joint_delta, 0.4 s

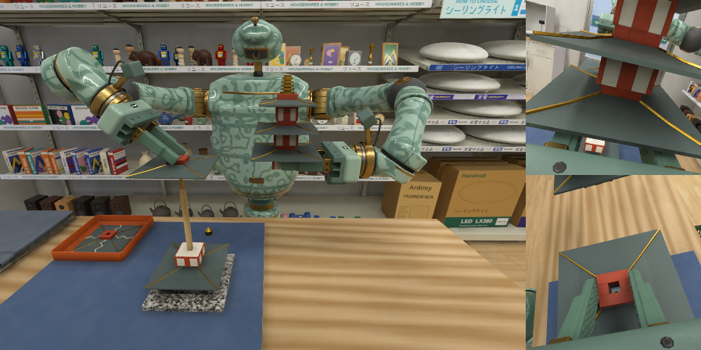R joints 108 26 -90 54 -70 95 -96, 611 -91 325, -7 74 -67, 100 9 0, 33. L joints 113 40 -127 74 -128 -72 84, 593 122 315, 9 -100 0, -100 -9 1, 45. Torso joints 310. Base. Camera 1048 128 459, -93 -11 -36, -11 99 0

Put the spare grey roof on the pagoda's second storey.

R468509503519502472502467 L500500500501500501499490 B500500500
